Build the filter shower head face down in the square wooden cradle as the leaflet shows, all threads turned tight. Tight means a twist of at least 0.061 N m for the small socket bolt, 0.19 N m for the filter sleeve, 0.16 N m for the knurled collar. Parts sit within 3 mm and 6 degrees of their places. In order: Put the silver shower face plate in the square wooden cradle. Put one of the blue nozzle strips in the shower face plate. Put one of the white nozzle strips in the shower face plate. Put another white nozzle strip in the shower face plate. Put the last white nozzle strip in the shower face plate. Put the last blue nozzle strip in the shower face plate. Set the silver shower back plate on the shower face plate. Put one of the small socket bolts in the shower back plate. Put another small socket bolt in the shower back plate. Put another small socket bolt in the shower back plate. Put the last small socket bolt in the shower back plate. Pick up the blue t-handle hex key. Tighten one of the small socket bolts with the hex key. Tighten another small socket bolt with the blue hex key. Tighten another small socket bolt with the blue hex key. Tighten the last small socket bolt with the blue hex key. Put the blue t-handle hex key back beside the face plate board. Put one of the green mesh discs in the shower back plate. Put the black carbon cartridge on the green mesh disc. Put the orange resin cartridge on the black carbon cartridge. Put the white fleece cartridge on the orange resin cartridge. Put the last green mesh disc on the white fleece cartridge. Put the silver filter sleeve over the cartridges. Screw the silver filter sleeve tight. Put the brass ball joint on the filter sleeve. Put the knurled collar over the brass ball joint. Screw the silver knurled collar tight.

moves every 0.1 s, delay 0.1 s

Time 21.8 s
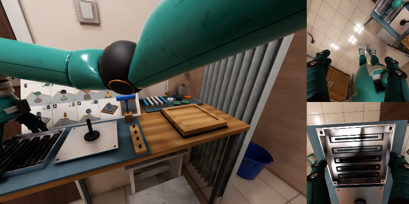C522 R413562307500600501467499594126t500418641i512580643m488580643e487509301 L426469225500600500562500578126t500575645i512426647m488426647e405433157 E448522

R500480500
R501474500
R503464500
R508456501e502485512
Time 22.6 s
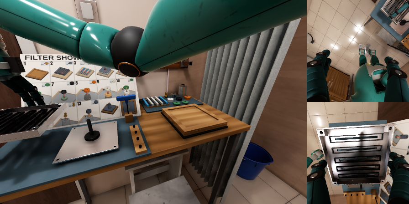C522 R421536307499600501467499594126t500418641i512580643m488580643e491502312 L426469225500600501562499578126t500575645i512426647m488426647e406433157 E448522

R556502504e550497540
R557506504e552492537
R557510505e554487534
R556509506e556479531
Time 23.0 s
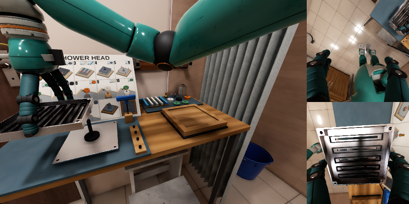C522 R444535309498600501467498594126t500418641i512580643m488580643e512500329 L426469225500600501562499578126t500575645i512426647m488426647e406434157 E448522

R555510508e557476526
R555509510e557482518
R555509514e559488511
R553509516e560489506
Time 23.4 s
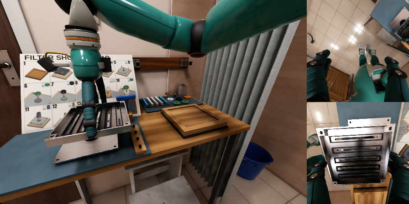C522 R467538313498600501467499594126t500418641i512580643m488580643e536492340 L426469225500600501562499578126t500575645i512426647m488426647e406433157 E448522

R551509519
R550509521
R549508524e559479493
R548508526499499500500
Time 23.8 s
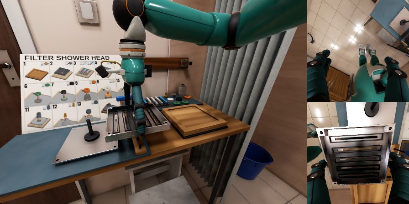C522 R490542320499600500467499594126t500418641i512580643m488580643e562486342 L426469225500600501562499578126t500575645i512426647m488426647e406434157 E448522

R546508529
R545508530500500500500
R544508532
R543508533
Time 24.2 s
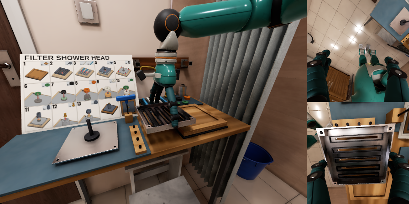C522 R510546333498600499466500594126t500418641i512580643m488580643e584471336 L426469225500600501562500578126t500575645i512426647m488426647e406434157 E448522

R543508534500501500500
R542509533
R539509531
R535510527
